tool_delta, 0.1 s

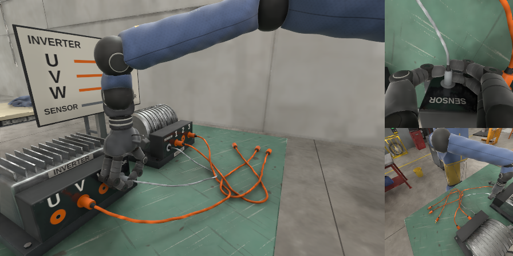R -190 331 495, 0 100 0, -46 0 -89, 6, tips 0 -17 158, 15 9 159, -15 14 160. Base. Camera 389, 0 30 95, 100 -1 0

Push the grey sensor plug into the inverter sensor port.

R500500499500500500494t500511494i500494496m500491494 B500500500
